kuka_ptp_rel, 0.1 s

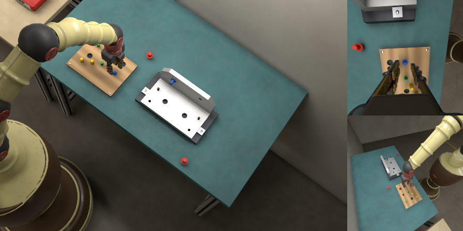R joints 3 22 34 87 0 37 86, 612 -26 80, 0 0 -100, -100 -3 0, 34. Torso joints 255. Base. Camera 24 -599 1783, 32 13 -94, 62 -78 10

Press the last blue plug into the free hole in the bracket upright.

PTP_REL {A1 0.02, A2 0.20, A3 0.09, A4 -0.09, A5 0.00, A6 -0.20, A7 -0.02}
GRIP(25.4)
